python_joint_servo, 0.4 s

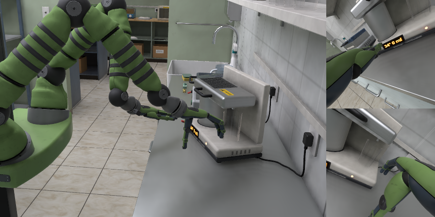R joints -47 51 -39 106 -17 -17 25, 721 -10 962, 28 8 -96, 92 27 29, 118, tips 15 -28 141, 23 110 144, 6 111 144. L joints -15 40 5 137 -110 68 159, 520 190 886, 19 17 -97, -73 -64 -25, 31, tips 63 -122 85, 27 -162 113, 4 -174 119. Torso joints 489. Camera 666 -1141 1484, -8 94 -34, 100 9 3
right.servo_j([-0.826, 0.882, -0.685, 1.847, -0.291, -0.304, 0.437])
right.gripper.move(0.118)
right.move_thumb(0.015, -0.028, 0.141)
right.move_index(0.023, 0.110, 0.144)
right.move_middle(0.006, 0.111, 0.144)
left.servo_j([-0.261, 0.701, 0.091, 2.385, -1.914, 1.191, 2.779])
left.gripper.move(0.031)
left.move_thumb(0.063, -0.122, 0.085)
left.move_index(0.027, -0.162, 0.113)
left.move_middle(0.004, -0.174, 0.119)
torso.move(0.489)

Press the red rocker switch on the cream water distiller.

right.servo_j([-0.788, 0.744, -0.676, 1.923, -0.369, -0.281, 0.404])
right.move_thumb(0.015, -0.027, 0.141)
left.servo_j([-0.305, 0.504, 0.144, 2.413, -1.743, 1.172, 2.596])
left.gripper.move(0.032)
left.move_thumb(0.063, -0.122, 0.084)
